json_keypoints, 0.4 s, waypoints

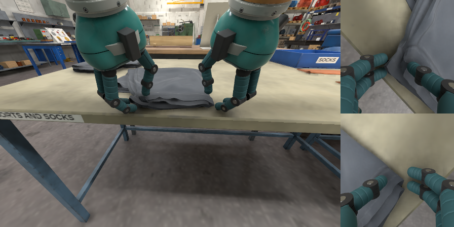R 434 -89 28, 43 -1 -90, -75 -56 -35, 28, tips 0 -23 146, 12 22 147, -12 22 147. L 418 81 29, 43 -1 -90, 69 -64 34, 28, tips 0 23 146, 12 -22 147, -12 -23 147. Base. Head 2 32. Camera 185 3 133, 85 3 -53, 3 -100 0
{"right": {"points": [381.6, -87.3, 136.5, 451.7, -75.2, 36.9, 415.8, -102.2, 19.9], "thumb": [0.0, -23.1, 145.6], "index": [11.5, 22.4, 146.5], "middle": [-11.5, 21.8, 147.1]}, "left": {"points": [366.8, 82.4, 137.7, 434.7, 65.3, 37.4, 401.6, 95.9, 21.2], "thumb": [0.0, 23.0, 145.7], "index": [11.5, -21.6, 147.1], "middle": [-11.5, -22.5, 147.0]}, "base": [0.0, 0.0, 0.000], "head": [0.034, 0.558]}

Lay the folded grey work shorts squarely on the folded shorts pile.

{"right": {"points": [375.0, -96.7, 139.2, 437.0, -84.0, 34.5, 399.6, -111.0, 20.2], "thumb": [0.0, -22.4, 145.6], "index": [11.5, 22.6, 146.5], "middle": [-11.5, 21.9, 147.0]}, "left": {"points": [361.5, 94.7, 139.9, 421.8, 77.7, 34.8, 387.4, 108.5, 21.1], "thumb": [0.0, 22.3, 145.7], "index": [11.5, -21.8, 147.0], "middle": [-11.5, -22.7, 146.9]}}
